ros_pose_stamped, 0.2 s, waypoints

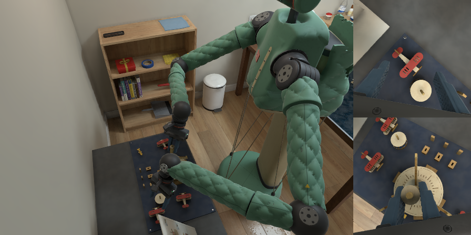R 608 334 192, 24 42 -88, 87 -50 0, 23. L 673 567 129, 30 30 -91, 71 -70 0, 71. Camera 564 1054 1136, 2 -71 -71, -100 1 -3
right_pose: {position: {x: 0.6083, y: 0.3341, z: 0.1924}, orientation: {x: -0.838, y: -0.485, z: -0.215, w: 0.124}}
right_gripper: {position: 0.0226}
left_pose: {position: {x: 0.6727, y: 0.5667, z: 0.1295}, orientation: {x: -0.900, y: -0.378, z: -0.201, w: 0.083}}
left_gripper: {position: 0.0707}

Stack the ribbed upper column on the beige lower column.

right_pose: {position: {x: 0.6081, y: 0.3346, z: 0.1869}, orientation: {x: -0.838, y: -0.485, z: -0.215, w: 0.124}}
right_gripper: {position: 0.0008}
left_pose: {position: {x: 0.6724, y: 0.5669, z: 0.1295}, orientation: {x: -0.900, y: -0.378, z: -0.201, w: 0.083}}
